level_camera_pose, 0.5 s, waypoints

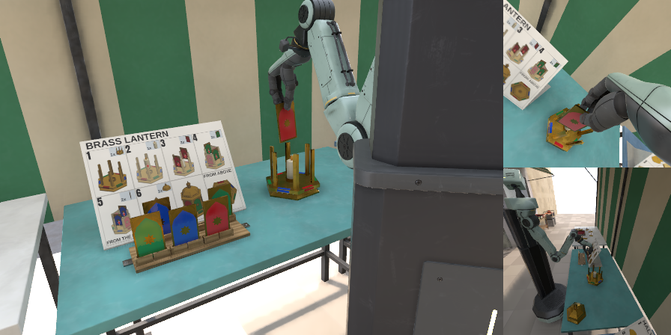R 91 140 959, 6 99 9, -55 -4 83, 0, tips 20 47 148, 31 65 150, 8 65 150, -13 51 67. Base. Camera 1240, -2 33 94, 100 6 0
R523535490506599509445496583000t500500500i500500500m500500500r500500500 B500500500

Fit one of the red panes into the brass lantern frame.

R537544498507599511444495583000t501510496i499495498m500495498
